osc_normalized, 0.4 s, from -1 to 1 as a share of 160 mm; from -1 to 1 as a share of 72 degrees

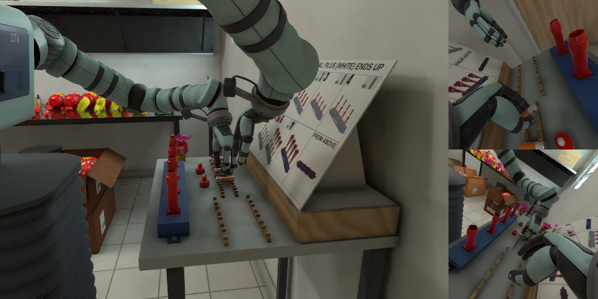R 520 -71 932, -24 1 -97, 4 100 0, 30, tips 13 18 105, 18 60 105, 4 61 105. L 509 111 838, -14 1 -99, -43 90 7, 11, tips 12 -27 104, 18 -50 105, 3 -51 105. Base. Camera 405 -629 1107, 14 95 -28, 99 -15 0

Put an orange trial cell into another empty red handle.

[0.000, 0.000, 0.000, 0.000, 0.000, 0.000, 0.25, 0.000, 0.000, 0.000, 0.000, 0.000, 0.000, 0.000, 0.000, 0.000, -0.115, -0.101, 0.158, -0.113, 0.094, 0.417, 1.00, 0.000, 0.000, 0.000, 0.000, 0.000, 0.000, 0.000, 0.000, 0.000, 0.000, 0.000, 0.000]
